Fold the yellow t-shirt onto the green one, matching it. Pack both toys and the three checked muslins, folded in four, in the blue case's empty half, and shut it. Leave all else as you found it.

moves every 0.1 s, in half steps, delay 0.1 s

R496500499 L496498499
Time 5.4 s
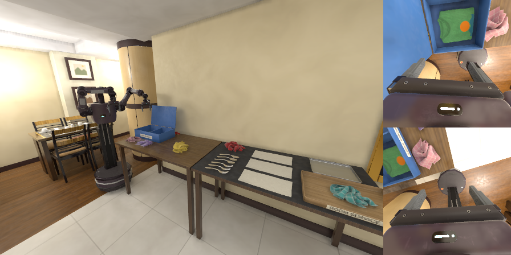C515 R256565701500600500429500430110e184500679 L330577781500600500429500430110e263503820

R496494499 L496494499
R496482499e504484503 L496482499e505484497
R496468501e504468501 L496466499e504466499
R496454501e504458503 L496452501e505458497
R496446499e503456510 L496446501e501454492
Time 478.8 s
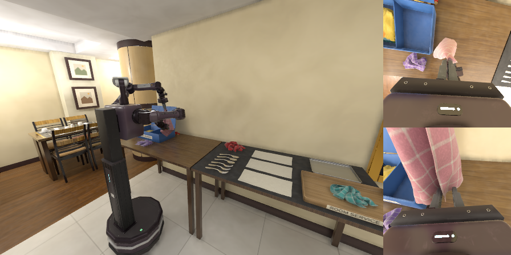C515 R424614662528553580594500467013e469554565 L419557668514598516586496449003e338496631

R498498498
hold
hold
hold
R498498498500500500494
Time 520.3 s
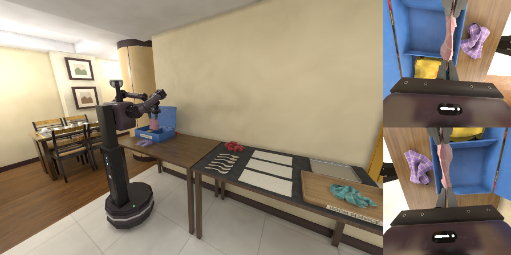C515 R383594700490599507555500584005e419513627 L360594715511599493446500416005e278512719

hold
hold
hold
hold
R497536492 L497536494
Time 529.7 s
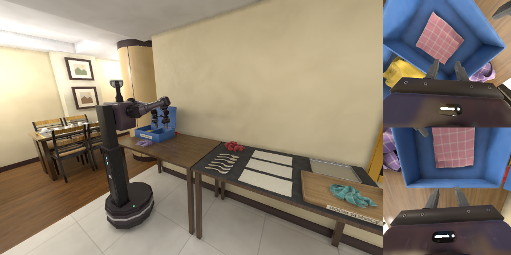C515 R412625700491599505549500587040e428531626 L379626714508600500510499401040e302537721

R516488460500496498500 L499488460500466502500e515490490
R514488459500496500500 L498490457500468502500e518486488
R513488461498496500500 L498490457500468502500e518488488
R515488462 L500490458500466502500e518488486
R516486460500496498500 L500490458498466502500e520488485
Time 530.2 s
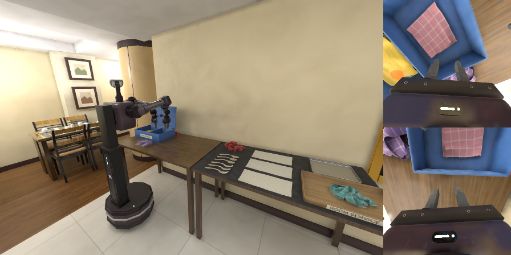C515 R416622689491600505546500589040e432529615 L379623703506600503542500409040e306533718

R516486460 L497490459500468502500e520494487
R515488462498496500500 L497490459500468500500e518496488
R513490463498496500500 L497492461500470500500e518492486
R505492478 L497494477500482502500e514494490
R499496492 Le507500495
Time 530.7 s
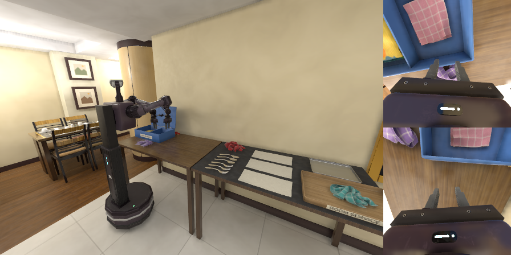C515 R420619680492600504543500590040e434528606 L380621693504600504564501423040e310530715

L496498499498498500500
hold
hold
hold
hold
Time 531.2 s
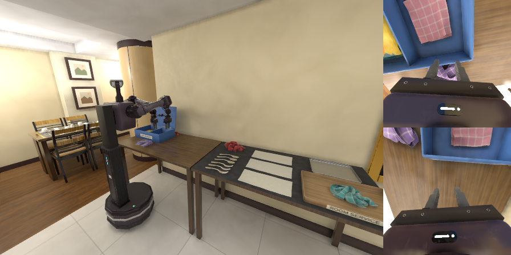C515 R420619680492600504543500590040e434528606 L379621693504600503565500424040e310531715

B497500504
L498500500 B486500516
B472499532
B459498547
B450497558
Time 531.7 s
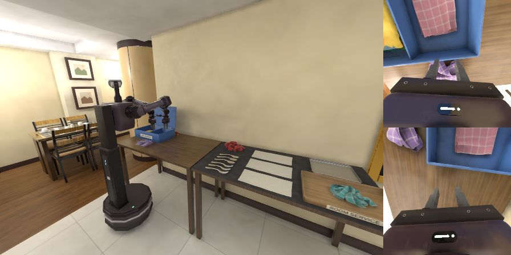C515 R408619681491600503535500594040e428528607 L366622690503600503572500430040e295530705

B444496564
B443496566
B446496563
B453497555
B463498544
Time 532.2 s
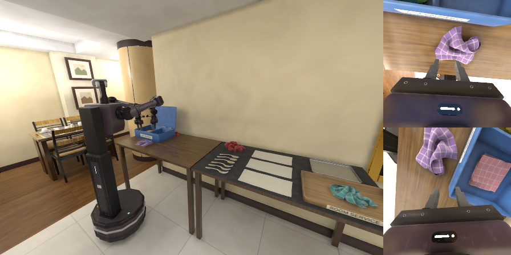C515 R375618675491600501511500599040e412528610 L332621674503600505586500449040e259531672

B475499529
B489499513
hold
hold
hold
